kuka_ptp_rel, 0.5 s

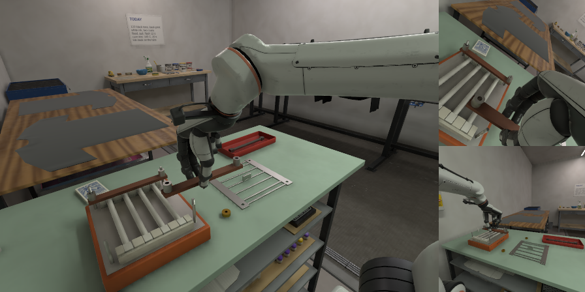R joints -22 -27 120 -35 62 13, 464 124 170, 1 -1 -100, 100 -2 1, 19, tips 21 47 177, 34 87 178, 9 87 178, -14 60 80, -31 59 72. Torso joints 351. Base. Camera 57 355 468, 73 -53 -42, -60 -80 -2

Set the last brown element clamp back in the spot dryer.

PTP_REL {A1 -18.56, A2 8.47, A3 -7.18, A4 -13.56, A5 6.99, A6 19.54}
GRIP(3.6)
